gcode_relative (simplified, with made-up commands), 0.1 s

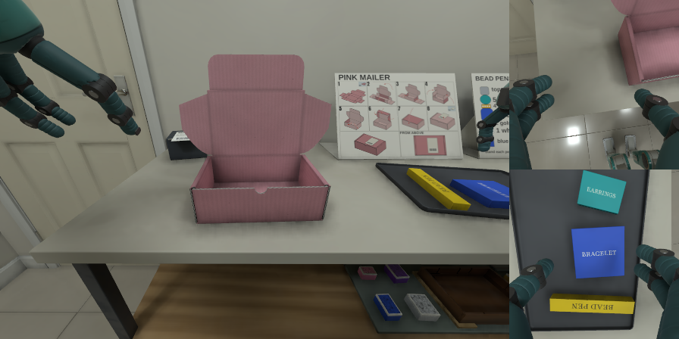R 554 -526 924, -6 -20 -98, -99 11 4, 90, tips 0 -54 145, 12 53 147, -12 53 147. L 440 209 1006, 52 -10 -85, -18 -98 0, 90, tips 0 54 146, 12 -53 146, -12 -53 147. Base. Head 0 25. Camera 206 0 1050, 90 0 -43, 0 -100 0

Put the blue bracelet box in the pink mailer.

T1 G91 G1 X0.0 Y0.0 Z0.0 A0.0 B0.0 C0.0 S90.2
T2 G91 G1 X0.0 Y0.0 Z0.0 A0.0 B0.0 C0.0 S90.6
M100 (base) -1.5 0.0 0.0
